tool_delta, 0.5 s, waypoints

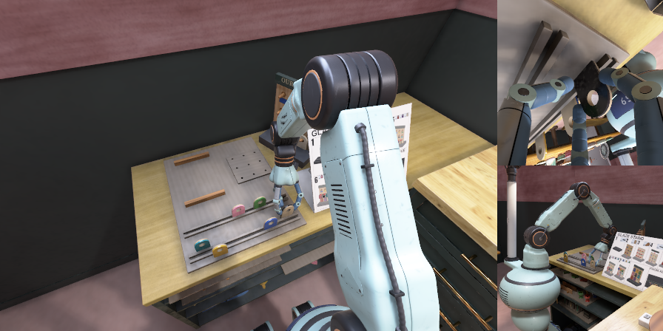R 121 648 389, 6 87 -50, 44 -47 -77, 40, tips 0 -17 147, 29 16 150, -29 16 150. Base. Camera 697, 0 75 66, 100 0 0

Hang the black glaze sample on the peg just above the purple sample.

R496509485500500500484i493497499m507498498 B500500500
